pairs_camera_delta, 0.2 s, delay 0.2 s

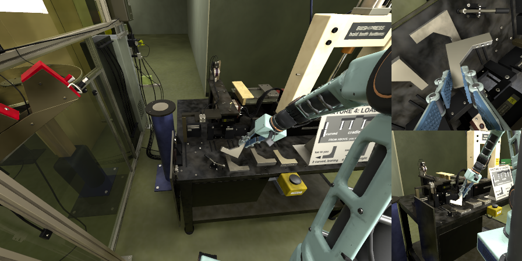R 227 56 700, -35 43 83, -90 -39 -18, 20. Base. Camera 610, 0 -76 -65

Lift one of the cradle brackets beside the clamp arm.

position x=+5 y=-20 z=+12 rotation rx=+12.4 ry=-5.2 rz=-11.3 grip=-19 | base forward=+0 left=+0 turn_left=+0.0
